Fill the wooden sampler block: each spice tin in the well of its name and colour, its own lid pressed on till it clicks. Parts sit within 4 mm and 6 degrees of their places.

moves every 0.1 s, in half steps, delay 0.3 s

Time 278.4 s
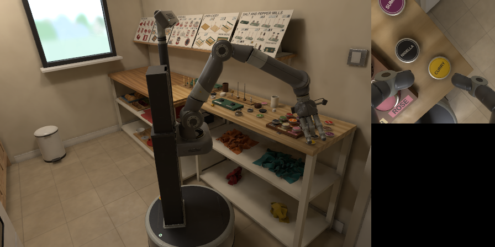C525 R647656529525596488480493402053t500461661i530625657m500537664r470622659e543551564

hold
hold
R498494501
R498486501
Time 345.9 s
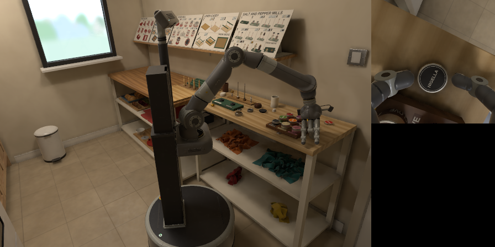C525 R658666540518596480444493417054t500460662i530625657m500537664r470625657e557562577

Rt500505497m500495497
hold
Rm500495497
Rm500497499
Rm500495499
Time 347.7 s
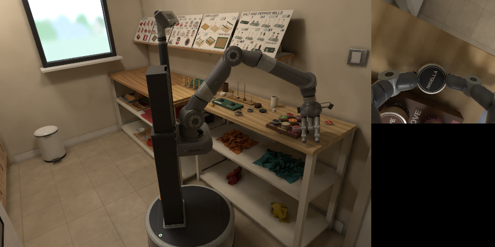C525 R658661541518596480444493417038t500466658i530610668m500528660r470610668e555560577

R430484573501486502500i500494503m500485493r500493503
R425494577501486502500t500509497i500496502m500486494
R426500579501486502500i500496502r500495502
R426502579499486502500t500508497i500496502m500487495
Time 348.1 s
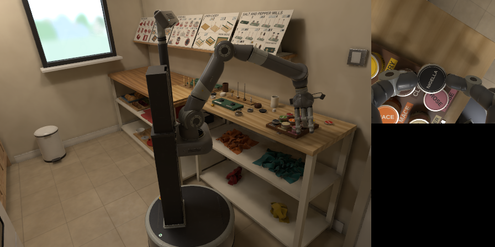C525 R649651551520596481451494413038t500467658i530602673m500528661r470602673e542552578

R432504573499488502500i500497501
R440504562501490502500t500507497m500488495
R452510548501492502500
R467516535
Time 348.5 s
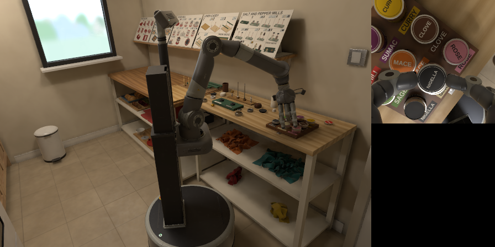C525 R630651570522596484462493408038t500467658i530596676m500528661r470595676e523544576

R481514520500498500500m500489495
hold
R498500501502500501500
R501500502
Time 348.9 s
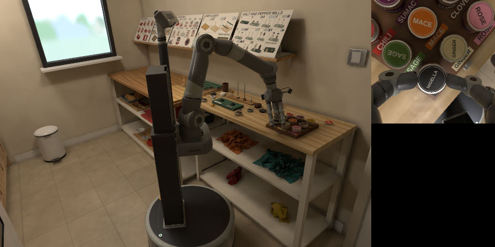C525 R621653579522596485467493406038t500467658i530595676m500528661r470595676e518543575

hold
R500504500t500513495i500505498m500479490r500505498
R501510498t500518492i500507497m500471484r500506497
R501512496t500519491m500470483r500506497
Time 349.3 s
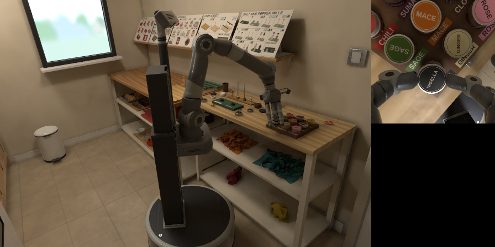C525 R620654581522596485467493406038t500467658i530595676m500528661r470595676e518542575

R501510496t500520490i500504498m500469482r500504498
R499510498t500521490m500468482
R500510500
R500514500t500522489m500467481
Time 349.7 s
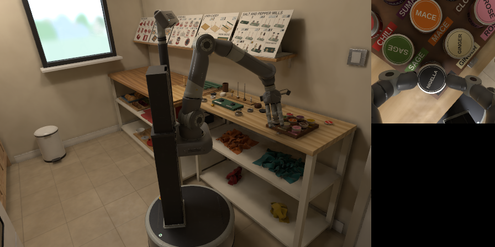C525 R620656580522596485467493406038t500467659i530601674m500528661r470601673e519543576

R502520499
R501528498t500522489i500499500m500466480r500499500
R503538497m500465479r500499501
R503540497
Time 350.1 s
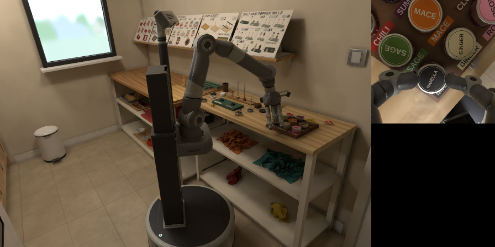C525 R621658580523596486467494406038t500467659i530602673m500528661r470602673e520543576

Rt500523490i500499501m500463480r500498501
R501532496
R501522496
R499512498t500524490i500498501m500461479r500499500
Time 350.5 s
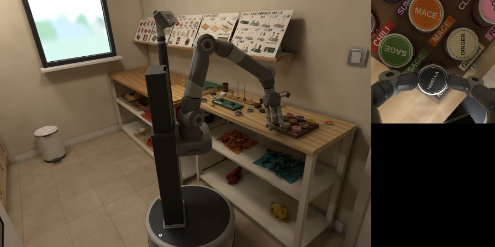C525 R621659580523596486467494406039t500467656i530601673m500530658r470602673e521543577

R499504498
R499502498498500501500t500525489i500498501m500460477r500498501
hold
R499504498t500526487i500498501m500460474r500498501
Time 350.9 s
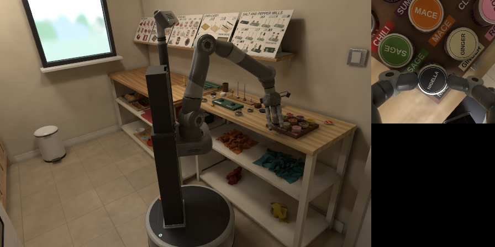C525 R621658580523596486467494406038t500467657i530600674m500529659r470599674e520543576

hold
Rt500527485i500498501m500459472r500498501
Rt500514494i500499500m500476489r500499500
R500504500t500499500i500501500m500499500r500501500
Rt500498500m500501500
R499504498t500497500m500503500
R500504500t500496500m500504500
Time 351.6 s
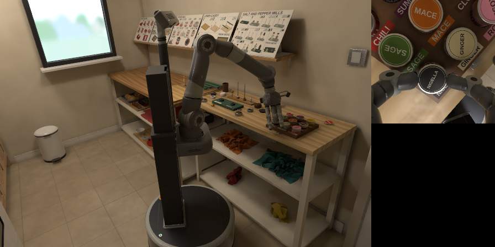C525 R620658580523596485467493406038t500467658i530598675m500528661r470597675e520543576

Rt500494503i500507496m500509504r500507496
Rt500493505i500514492r500516490
R499500498t500497503i500515491m500504502r500518489
Ri500512491r500518488
R499498498t500501500i500507494r500511491
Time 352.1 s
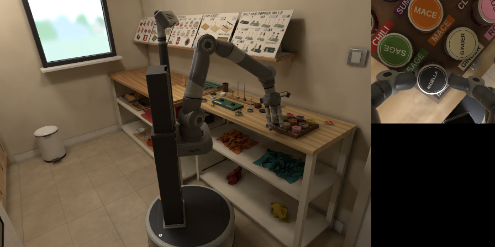C525 R621659580522596485467493406046t500463658i530600675m500533662r470599674e520543577

R500494500i500505496r500507494
R500486500r500503497
R506480500500496500500i500507494r500503497
R519474500499492498500i500505496
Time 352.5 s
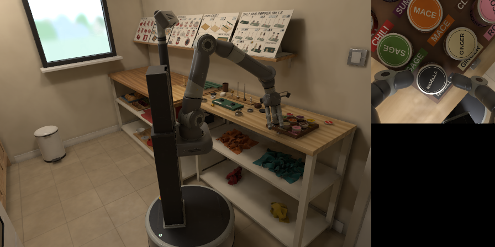C525 R620658580522596485467493406053t500460662i530613666m500537664r470622660e520543576

R539476498499490498500i500505496r500503497
R556482498499486498500i500505496r500503497
R573490499499480498500i500505496r500503497
R584494500499474496500i500504496r500506494
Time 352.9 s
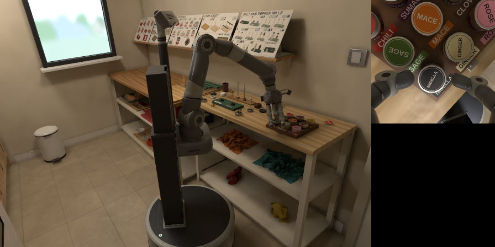C525 R623653580524596486471493405053t500461662i530617663m500537664r470619662e520543576

R587498498501470496500
R587500497500470494500i500504496
R585500497500470494500
R584500500500468494500
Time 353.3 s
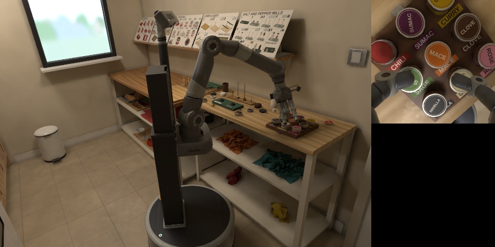C525 R638651580527596489484493402053t500461662i530622660m500537664r470617663e529546579

R583500498502468493500
R582500496502468493500
R583498498502470493500
R585500499503470495500
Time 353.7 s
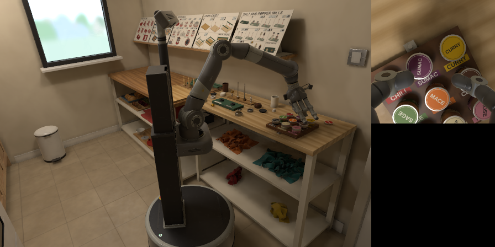C525 R657651580531595495508492401053t500461662i530621660m500537664r470619662e542553579

R587502498503470495500i500505496
R589506498502470493500
R583512498502474493500i500503497
R572522497503478495500
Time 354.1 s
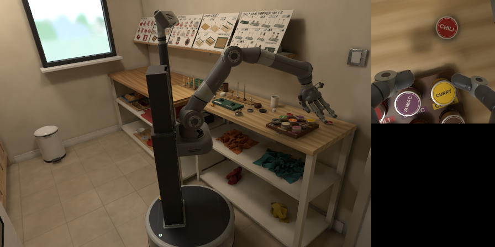C525 R678651580534594505534493406053t500461662i530621660m500537664r470619662e560564574

R552530499503484497500
R529532499503490497500
R511522503501494498500
R504510501
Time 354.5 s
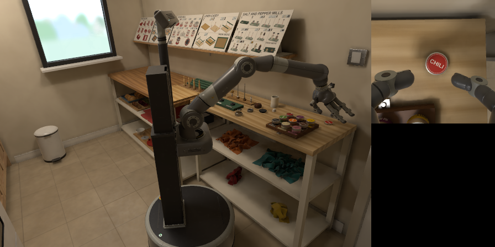C525 R695655579535593513551493414053t500461662i530625657m500537664r470619662e574579569

R500502500501500498500
hold
hold
R500510500
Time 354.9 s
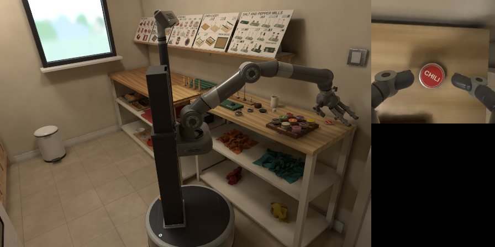C525 R698659580535592515554493416053t500461662i530625656m500537664r470619662e575581568

R502522499
R501528502
R500526500
R500522500
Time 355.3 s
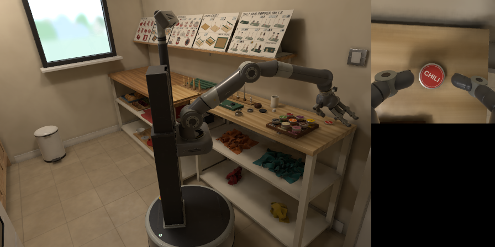C525 R698661579536592516554493416053t500461662i530625656m500537664r470619662e576581568

R501516498
R500508500
hold
hold
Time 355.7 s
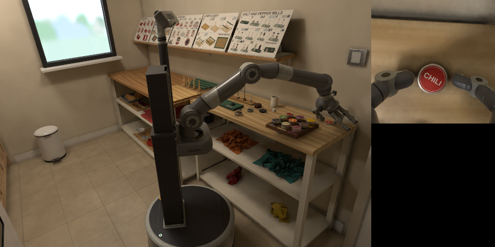C525 R698666579536592516554493416053t500461662i530625656m500537664r470619662e576582568

Rt500505497m500495497
hold
Rm500496497
Rm500497499
Rm500495499
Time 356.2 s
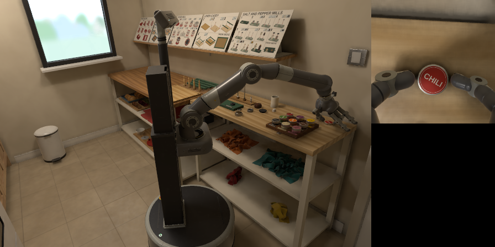C525 R698667579536592516554494416048t500463660i530625656m500534662r470619662e576582568

Rt500501500
Ri500498501m500495498r500505495
Rt500509497i500493506m500485494r500502498
Rt500504499i500500501m500497499r500506495
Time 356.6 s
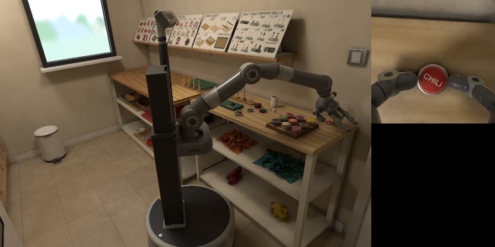C525 R698667579536592516554493416040t500466658i530625656m500530660r470619662e576582568

Rt500508497i500497503m500490496r500503497
Rt500513495i500492506m500482492r500499501
Rt500514495i500492506m500480491r500493506
R500496500i500492506r500492506
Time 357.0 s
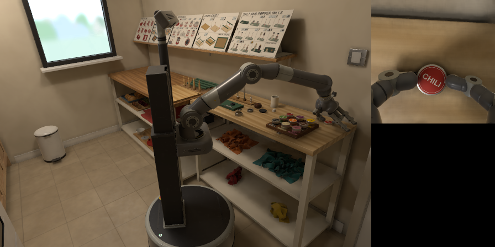C525 R698667579536592516554493416038t500467658i530622659m500528660r470620661e576582568

R500486500t500513495i500492505r500492506
R498474501500496500500t500512495i500492505m500482492r500492505
R494462502500492500500t500511495i500492505m500483492r500492505
R487454504500486500500t500510496i500492505m500484493r500493504
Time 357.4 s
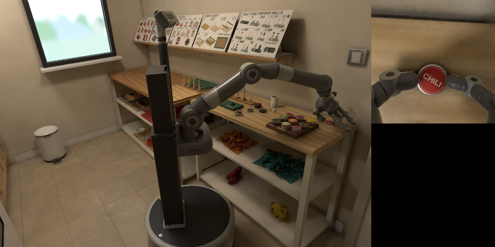C525 R698666579536592516554493416038t500467658i530613666m500528660r470614666e576582568

R472450513500480500500i500492505m500485494r500493504
R453454518500476500500t500509496i500491504r500494503
R435466526500470500500i500494503m500486494r500494503
R427480528501468502500i500495502r500495502
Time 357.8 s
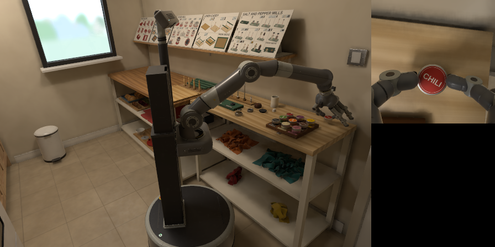C525 R694656581534592519562493422038t500467658i530602673m500528660r470604672e573577567

R426490531499466502500r500495502
R424498532499464502500r500496502
R423500530501466502500
R423500530501466502500
